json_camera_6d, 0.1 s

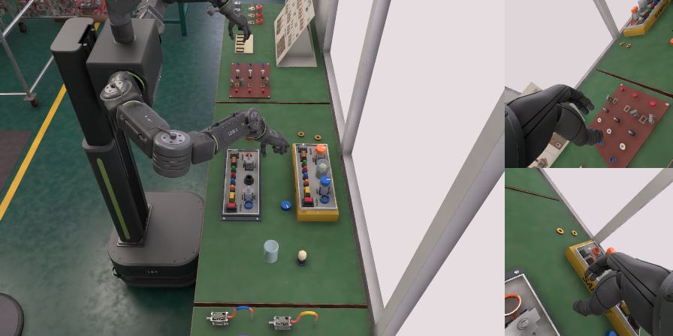R 69 -52 1403, -1 68 73, 95 -23 22, 44, tips 13 11 105, 20 68 105, 5 68 105, -9 34 54, -18 33 50. L -55 -525 1707, -1 68 74, -96 -20 17, 36, tips 13 -15 105, 20 -64 106, 6 -64 105, -9 -34 55, -18 -33 50. Base. Camera 1090, 1 -68 -74
{"right": {"position": [0.069, -0.052, 1.403], "rotation": [-0.317, -0.698, 0.642, 0.949, -0.226, 0.222], "gripper": 0.044, "thumb": [0.013, 0.011, 0.105], "index": [0.020, 0.068, 0.105], "middle": [0.005, 0.068, 0.105], "ring": [-0.009, 0.034, 0.054], "little": [-0.018, 0.033, 0.050]}, "left": {"position": [-0.055, -0.525, 1.707], "rotation": [-0.264, 0.708, -0.655, -0.964, -0.199, 0.174], "gripper": 0.036, "thumb": [0.013, -0.015, 0.105], "index": [0.020, -0.064, 0.106], "middle": [0.006, -0.064, 0.105], "ring": [-0.009, -0.034, 0.055], "little": [-0.018, -0.033, 0.050]}, "base": [0.000, 0.000, 0.000]}

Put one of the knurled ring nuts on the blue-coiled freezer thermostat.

{"right": {"position": [0.105, -0.093, 1.442], "rotation": [-0.476, -0.651, 0.591, 0.879, -0.351, 0.322], "gripper": 0.044, "thumb": [0.013, 0.011, 0.105], "index": [0.020, 0.069, 0.105], "middle": [0.005, 0.067, 0.105], "ring": [-0.009, 0.034, 0.054], "little": [-0.017, 0.033, 0.049]}, "left": {"position": [-0.055, -0.525, 1.707], "rotation": [-0.265, 0.708, -0.655, -0.964, -0.199, 0.175], "gripper": 0.037, "thumb": [0.012, -0.014, 0.105], "index": [0.020, -0.064, 0.106], "middle": [0.006, -0.064, 0.105], "ring": [-0.009, -0.034, 0.055], "little": [-0.018, -0.033, 0.050]}, "base": [0.000, 0.000, 0.000]}
